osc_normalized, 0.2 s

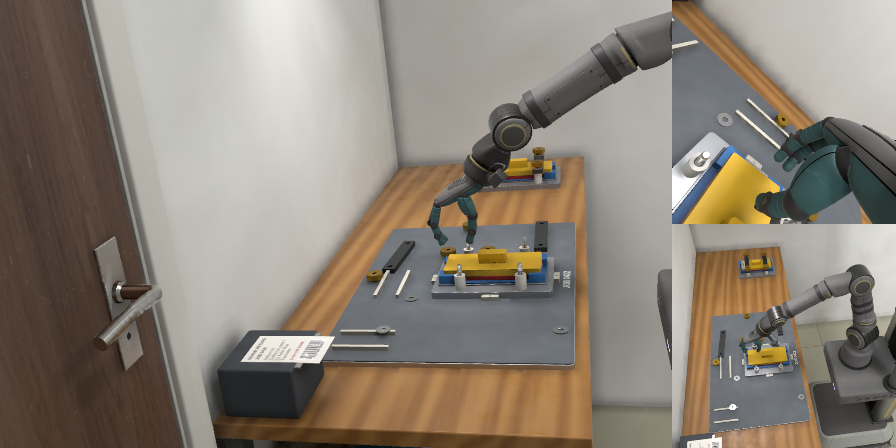R 508 -16 852, -1 1 -100, 99 -11 -1, 35, tips 12 15 105, 18 63 106, 4 62 106. Base. Camera 285 1287 1338, 30 -90 -31, -95 -27 -14

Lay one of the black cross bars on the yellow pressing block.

[0.269, -0.162, -0.045, 0.003, 0.006, 0.005, 0.14, 0.000, 0.000, 0.000, 0.000, 0.000, 0.000, 0.000, 0.000, 0.000, 0.000, 0.000, 0.000]
